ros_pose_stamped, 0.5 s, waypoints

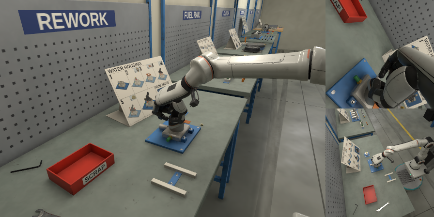R 689 -101 980, 6 -34 -94, 98 18 0, 0, tips 35 52 152, 26 85 157, 9 61 106, -14 57 94, -30 55 85. Base. Camera 350 586 1396, 44 -79 -43, -88 -48 0
pose: {position: {x: 0.6894, y: -0.1011, z: 0.9805}, orientation: {x: 0.628, y: 0.758, z: -0.113, w: 0.132}}
gripper: {position: 0.0000}
thumb: {thumb_x: 0.0347, thumb_y: 0.0521, thumb_z: 0.1515}
index: {index_x: 0.0256, index_y: 0.0850, index_z: 0.1565}
middle: {middle_x: 0.0088, middle_y: 0.0613, middle_z: 0.1055}
ring: {ring_x: -0.0139, ring_y: 0.0571, ring_z: 0.0940}
little: {little_x: -0.0300, little_y: 0.0551, little_z: 0.0848}
base: {forward: 0.0000, left: 0.0000, turn_left: 0.000}

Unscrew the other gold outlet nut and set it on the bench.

pose: {position: {x: 0.6725, y: -0.0946, z: 0.9769}, orientation: {x: 0.627, y: 0.759, z: -0.115, w: 0.136}}
gripper: {position: 0.0044}
thumb: {thumb_x: 0.0234, thumb_y: 0.0480, thumb_z: 0.1549}
index: {index_x: 0.0248, index_y: 0.0846, index_z: 0.1566}
middle: {middle_x: 0.0087, middle_y: 0.0615, middle_z: 0.1059}
ring: {ring_x: -0.0139, ring_y: 0.0572, ring_z: 0.0933}
little: {little_x: -0.0296, little_y: 0.0550, little_z: 0.0848}
base: {forward: 0.0005, left: -0.0011, turn_left: -0.004}
